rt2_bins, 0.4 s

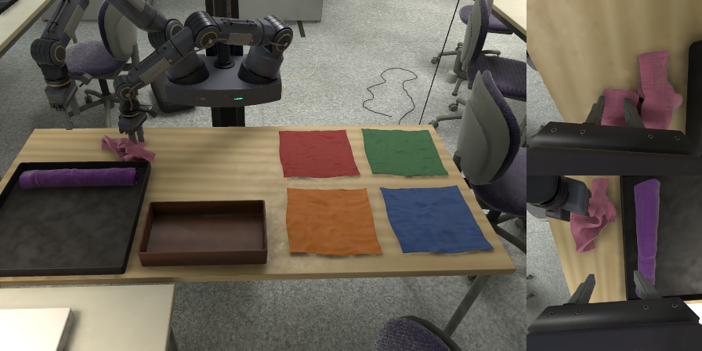R 458 -463 183, 0 0 -100, 100 -1 0, 70. L 365 -307 13, 0 -1 -100, 95 -32 0, 34. Base. Camera 1567 88 927, -74 4 -67, 4 100 1

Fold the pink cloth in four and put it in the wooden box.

0 128 128 128 128 128 128 92 128 128 128 128 128 126 195 128 128 128
